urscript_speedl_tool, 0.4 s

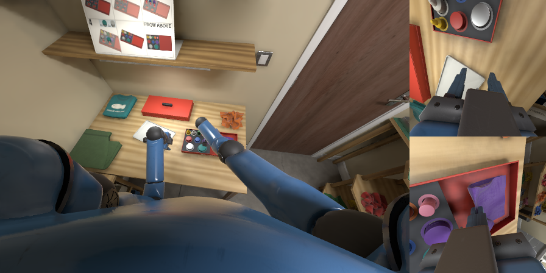R 89 831 446, 48 88 -6, 87 -48 -12, 4. L -225 765 392, 3 97 26, -13 26 -96, 51. Base. Camera 866, 0 86 51, 100 0 0

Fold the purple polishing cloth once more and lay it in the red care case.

speedl(in_tool([-0.002, -0.005, -0.003, -0.01, 0.00, 0.00]), a=5) # right
rq_move(255) # right
speedl(in_tool([0.000, 0.000, 0.000, 0.00, 0.00, 0.00]), a=5) # left
rq_move(117) # left
set_base([0.000, 0.000, 0.000])
